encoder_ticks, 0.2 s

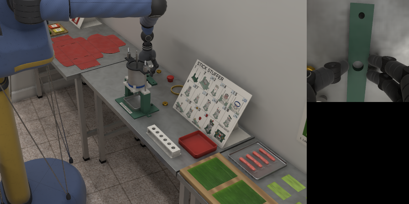R joints 86 10 -122 84 -57 -1 -16, 755 41 22, 0 1 -100, -100 -2 0, 32, tips 0 -27 176, 15 27 177, -15 27 177. Torso joints 813. Base. Camera -200 -2009 1330, 36 75 -56, 90 -43 1
3028,2159,665,3007,1397,2036,1868,32,0,-27,176,15,27,177,-15,27,177,813,0,0,2048

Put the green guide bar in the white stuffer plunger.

3027,2159,664,3005,1397,2037,1867,15,0,-9,170,15,12,173,-15,11,173,813,0,0,2048
